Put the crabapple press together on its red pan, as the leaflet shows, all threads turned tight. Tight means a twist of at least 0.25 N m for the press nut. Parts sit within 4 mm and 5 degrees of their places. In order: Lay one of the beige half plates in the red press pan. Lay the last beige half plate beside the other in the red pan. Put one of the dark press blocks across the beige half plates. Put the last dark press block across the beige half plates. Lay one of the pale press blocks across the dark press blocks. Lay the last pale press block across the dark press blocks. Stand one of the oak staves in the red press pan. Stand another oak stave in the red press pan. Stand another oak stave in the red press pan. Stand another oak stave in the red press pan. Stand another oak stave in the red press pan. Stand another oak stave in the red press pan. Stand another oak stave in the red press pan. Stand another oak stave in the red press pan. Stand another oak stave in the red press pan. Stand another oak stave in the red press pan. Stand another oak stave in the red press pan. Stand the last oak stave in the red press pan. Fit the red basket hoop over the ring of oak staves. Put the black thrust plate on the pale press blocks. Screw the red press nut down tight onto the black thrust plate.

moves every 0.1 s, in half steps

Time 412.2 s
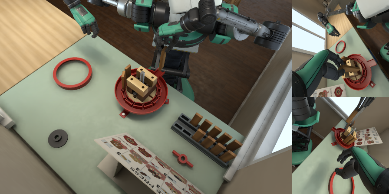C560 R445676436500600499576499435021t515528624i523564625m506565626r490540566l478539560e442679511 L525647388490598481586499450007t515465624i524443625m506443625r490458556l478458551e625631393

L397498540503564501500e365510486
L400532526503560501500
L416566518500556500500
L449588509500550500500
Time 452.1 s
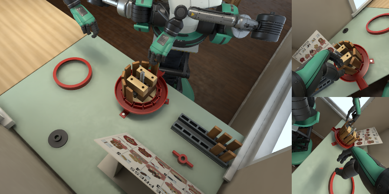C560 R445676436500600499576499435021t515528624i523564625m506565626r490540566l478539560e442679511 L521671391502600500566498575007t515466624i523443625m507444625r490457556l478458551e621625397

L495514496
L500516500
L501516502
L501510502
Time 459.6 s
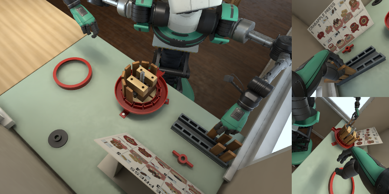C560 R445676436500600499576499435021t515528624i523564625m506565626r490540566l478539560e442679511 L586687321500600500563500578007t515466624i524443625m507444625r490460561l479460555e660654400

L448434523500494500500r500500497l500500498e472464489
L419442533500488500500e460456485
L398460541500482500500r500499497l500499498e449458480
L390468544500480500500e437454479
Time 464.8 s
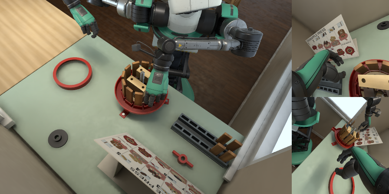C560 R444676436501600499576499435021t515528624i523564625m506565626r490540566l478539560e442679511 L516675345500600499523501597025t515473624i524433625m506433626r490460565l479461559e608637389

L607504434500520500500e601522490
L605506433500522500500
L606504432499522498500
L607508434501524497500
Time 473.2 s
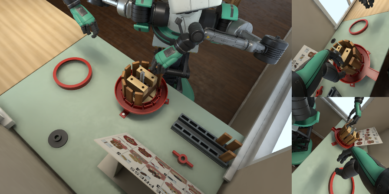C560 R445676436501600499576499435021t515528624i523564625m506565626r490540566l478539560e442679511 L528673380499600500594501535024t515473624i524434625m506434625r490460563l478461557e633644389

L567476431504488502500r500500502l500500502e552512514
L586486412507484503500r500500502e564520518
L591492409507482503500l500500501e557522518
L589500410508478505500l501500501e552524519
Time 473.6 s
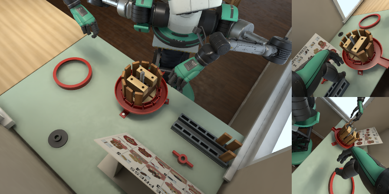C560 R445676436500600499576499435021t515528624i523564625m506565626r490540566l478539560e442680511 L546671362496600504589501547026t515474624i524433625m506433625r490460566l478461559e645648392

L588506411509476504500e547524518
L589510410509476504500e539524516
L588512408508476505500e534522516
L588518408508476505500e527522513
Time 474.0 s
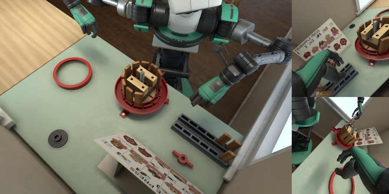C560 R445676436500600499576499435021t515528624i523564625m506565626r490540566l478539560e442679511 L566674342491599510579501562026t515474624i524433625m506433625r490460566l479461559e654653396

L588518408508478505500e521520510
L589518410506478506500e513514506
L588518411505478504500
L584516413505482504500
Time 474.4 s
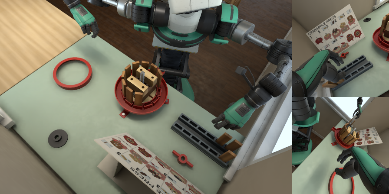C560 R445676436500600499576499435021t515528624i523564625m506565626r490540566l478539560e442679511 L585678323485598514567500574026t515474624i524433625m506433625r490460566l479461559e657657397

L576518423502486503500
L550522449501492502500
L524522475
L508516490
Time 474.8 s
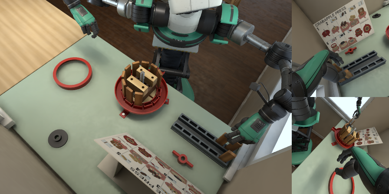C560 R445676436500600499576499435021t515528624i523564625m506565626r490540566l478539560e442679511 L595682313483598514564499577026t515474624i524433625m506433625r490460566l479461559e656659395

L502506496
hold
hold
L498500501
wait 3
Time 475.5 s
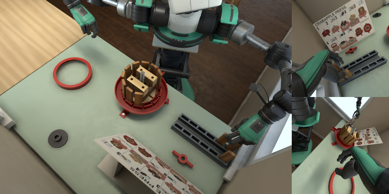C560 R445676436500600499576499435021t515528624i523564625m506565626r490540566l478539560e442679511 L595683313484598514564500577026t515474624i524433625m506433625r490460566l479461559e656660395

L505522504498498501500
L509542506
L508544505500498500500
L503532501t500497500i500503500m500503500
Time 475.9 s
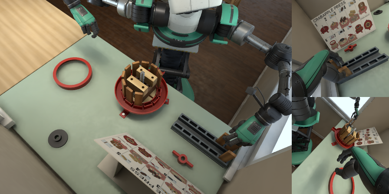C560 R445676436500600499576499435021t515528624i523564625m506565626r490540566l478539560e442679511 L596691314483598513563500578026t515473624i524433625m506433625r490460566l479461559e658663397

L500518500t500495500i500505500m500505500
Li500505500m500505500
Lt500496500i500505500m500505500
Lt500496500i500505500m500505500
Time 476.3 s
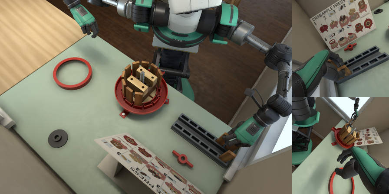C560 R445676436500600499576499435021t515528624i523564625m506565626r490540566l478539560e442679511 L596693314483598513563500578014t515468624i524440626m506440625r490460566l479461559e659664397

Lt500496500i500506500m500505500
Lt500496500i500506500m500505500
Lt500499499i499501499m500501499
Lt501492497i499503498m500503498r500500499l500500499
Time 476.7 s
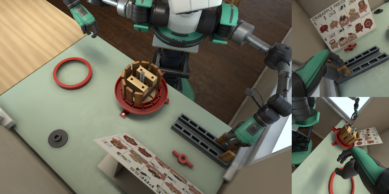C560 R445676436500600499576499435021t515528624i523564625m506565626r490540566l478539560e442679511 L596693314483598513563500578010t515467625i524443626m506443625r490460566l479461559e659664397

Lt502486495i498505498m499505497r500500497l500500497
L500496500t502483495i498507498m499507497
L500480500t502485495r500500497l501500497e498486501
L497460502i499508497r500500497
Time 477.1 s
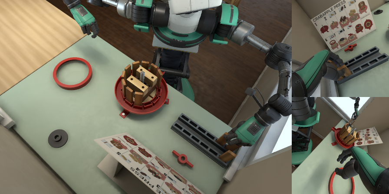C560 R445676436500600499576499435021t515528624i523564625m506565626r490540566l478539560e442679511 L596690314483598513563500578007t515465624i523443626m506443625r490460562l479461556e659663397

L475442513499494498500r500500497l500499498
L449432528499486498500r500500497l500500498
L423444542500476500500
L403460552500466500500t501486495r500499497l500499498
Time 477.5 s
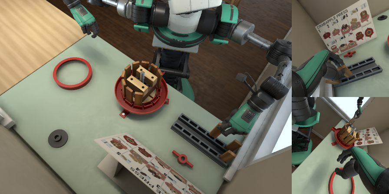C560 R445676436500600499576499435021t515528624i523564625m506565626r490540566l478539560e442679511 L586679319482598511554500584007t515465624i524443625m506443625r491460559l479460554e657657397

L393470556500460500500e480460494
L393468556500456500500e463450490
L393470556501452502500r499499499l500499499e447448484
L393474556501450502500e428446480
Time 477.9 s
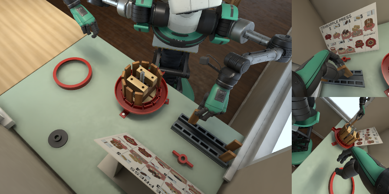C560 R445676436500600499576499435021t515528624i523564625m506565626r490540566l478539560e442679511 L560671332480598504520500598007t514465624i524443625m506443625r490459557l478458552e649647394

L392476557501450502500e409442480
L392484557500450500500r500498499l500500499e395444484
L389492557500452500500
L391500556501454502500
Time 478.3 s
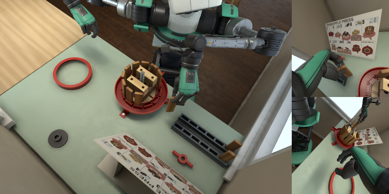C560 R445676436500600499576499435021t515528624i523564625m506565626r490540566l478539560e442679511 L536668344480598496484500599007t514465624i524443625m506443625r490457556l478458551e627636391

L395508555501462502500
L406514550500470500500e386482511
L431512537500480500500e419488514
L459508521498490501500
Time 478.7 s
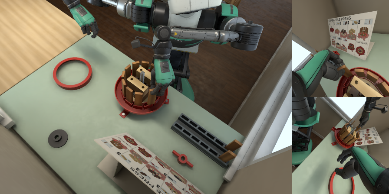C560 R444676436501600499576499435021t515528624i523564625m506565626r490540566l478539560e442679511 L518670352481598492465501594007t514465624i524443625m506443625r490457556l478458551e603632392

L480504510
L493502504501500502500
L498500501
hold
L500498500500500500500
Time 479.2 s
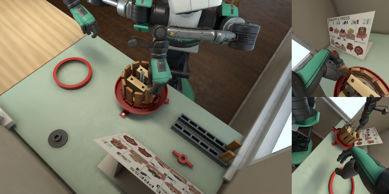C560 R445676436500600499576499435021t515528624i523564625m506565626r490540566l478539560e442679511 L516671353480598492464500593007t514465624i524443625m506443625r490457556l478458551e601632393

hold
hold
L501500502
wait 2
L498504504499498498500
L496510505496496498500
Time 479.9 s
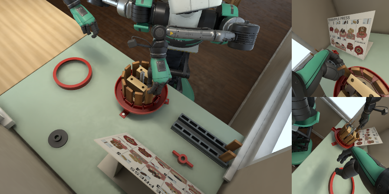C560 R445676436500600499576499435021t515528624i523564625m506565626r490540566l478539560e442679511 L516672354481598491463501593007t514465624i524443625m506443625r490457556l478458551e600632393

L498514504
L498514501
L502516499
L500518500
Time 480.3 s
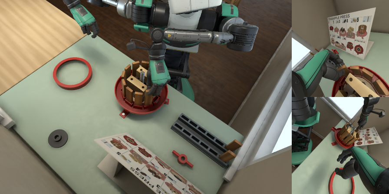C560 R445676436500600499576499435021t515528624i523564625m506565626r490540566l478539560e442679511 L515675354481598490462502593007t514465624i524443625m506443625r490457556l478458551e599633392

hold
L501504502
L501500502
hold
hold
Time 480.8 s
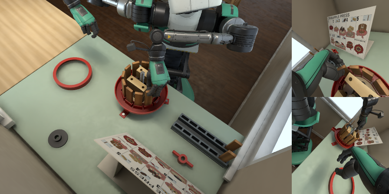C560 R445676436500600499576499435021t515528624i523564625m506565626r490540566l478539560e442679511 L515677354481598490463502593007t514465624i524443625m506443625r490457556l478458551e599634392

L500512500
L500524500t501489497i499506498m500506497
L500520500t500496499i500502499m500502499
Lt500501500i500499500m500499500
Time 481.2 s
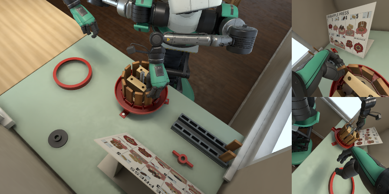C560 R445676436500600499576499435021t515528624i523564625m506565626r490540566l478539560e442679511 L515680354481598490463502593008t514466624i524443625m506443625r490457556l478458551e600635391

Lt500501500i500498500
Lt500502500i500498500m500498500
Lt500502500i500498500m500497500
Lt500504500i500494500m500494500r500501501l500501501
Lt501503500r500501502
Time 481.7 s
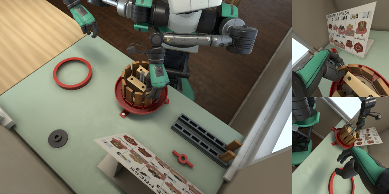C560 R445676436500600499576499435021t515528624i523564625m506565626r490540566l478539560e442679511 L515680354481598490463502593016t514469624i524439625m506438625r490457556l478459551e600635391

Lr500502506l501502505
Lr500501504l501501504
L500494500
L502476499r500502503l501501503
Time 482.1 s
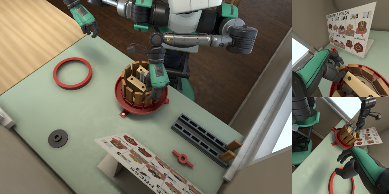C560 R445676436500600499576499435021t515528624i523564625m506565626r490540566l478539560e442679511 L515680354482598490463502593021t515471624i524435625m506435625r490459561l478460555e600635391

L510458496499502498500t500502500i499498500m500498500r500502503e506480510
L542458473501512494500r500501503e543482504
L581470448504522491500r500500502l500500502e582500491
L605480431504532488500i500499500e604512488
